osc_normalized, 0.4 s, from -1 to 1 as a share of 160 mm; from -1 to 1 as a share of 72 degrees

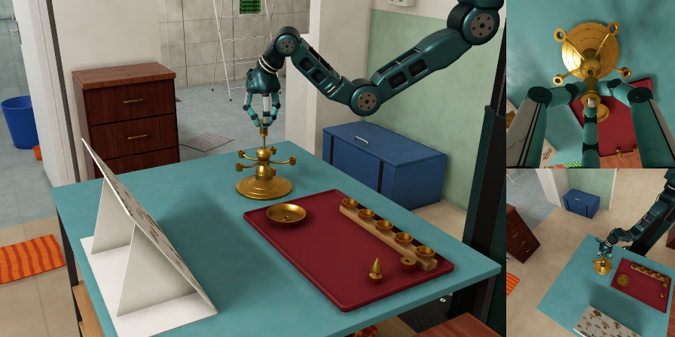R 634 -50 207, -1 1 -100, -89 46 1, 16, tips 0 -15 151, 14 8 152, -15 8 152. Base. Camera 809 1338 677, -9 -91 -40, -99 11 -1

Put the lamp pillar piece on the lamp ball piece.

[0.000, 0.000, -0.218, 0.000, 0.000, 0.000, 0.99, 0.000, 0.000, 0.000, 0.000, 0.000, 0.000, 0.000, 0.000, 0.000, 0.000, 0.000, 0.000]
